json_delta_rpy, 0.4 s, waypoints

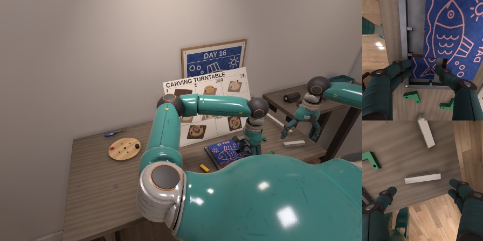R 437 -333 884, 0 0 -100, -6 -100 0, 108, tips 0 -63 146, 12 62 147, -12 62 147. L 377 -94 853, 1 -1 -100, 96 28 1, 44, tips 0 32 146, 12 -29 147, -12 -29 147. Base. Camera -184 195 1471, 80 -3 -59, -7 -100 -4

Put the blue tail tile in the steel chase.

{"right": {"position": {"x": 0.0, "y": 0.0, "z": -0.1}, "thumb": {"thumb_x": 0.0, "thumb_y": -0.2, "thumb_z": 0.0}, "index": {"index_x": 0.0, "index_y": 0.3, "index_z": -0.1}, "middle": {"middle_x": 0.0, "middle_y": 0.3, "middle_z": -0.1}}, "left": {"position": {"x": 0.9, "y": -0.3, "z": 0.1}, "grip": 0.34, "thumb": {"thumb_x": 0.0, "thumb_y": -0.7, "thumb_z": -0.1}, "index": {"index_x": 0.0, "index_y": 0.9, "index_z": -0.2}, "middle": {"middle_x": 0.0, "middle_y": 0.1, "middle_z": 0.7}}}
